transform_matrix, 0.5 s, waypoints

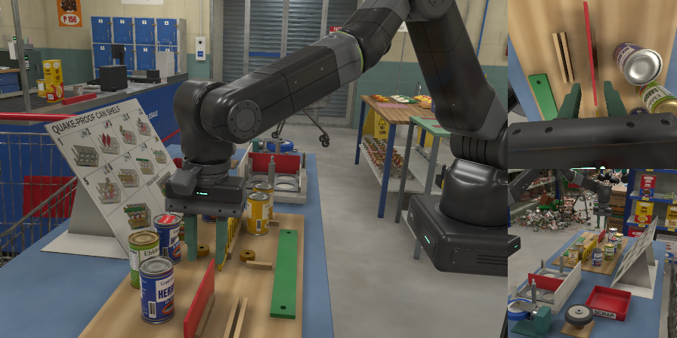R 607 370 112, 0 0 -100, 100 -3 0, 32. Base. Camera 487 913 419, 9 -95 -29, -99 -11 4
matrix: 0.031 1.000 0.004 0.607 1.000 -0.031 -0.002 0.370 -0.002 0.004 -1.000 0.112; gripper: 0.032
base: 0.000 0.000 0.000

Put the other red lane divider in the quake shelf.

matrix: 0.022 1.000 0.004 0.610 1.000 -0.022 -0.003 0.383 -0.003 0.004 -1.000 0.066
